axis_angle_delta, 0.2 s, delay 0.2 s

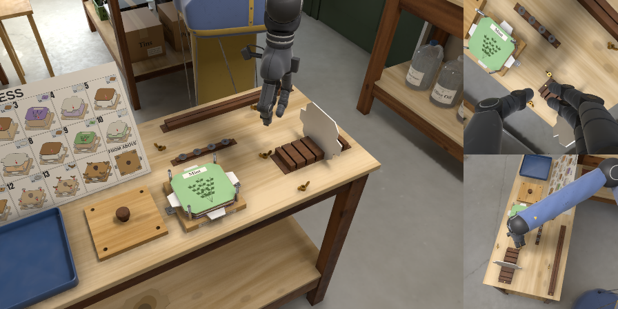R 854 -59 1033, 9 -6 -99, -80 59 -11, 26, tips 0 -25 177, 15 23 178, -15 23 178. Base. Camera 1572 -300 1626, -70 14 -70, 20 98 0

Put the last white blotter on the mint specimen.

position: -1.1 10.4 1.4; rotation: 0.15 0.16 -0.98 21.3; thumb: 0.0 0.0 0.0; index: 0.0 0.1 0.0; middle: 0.0 0.0 0.0
base: 0.0 0.0 0.0
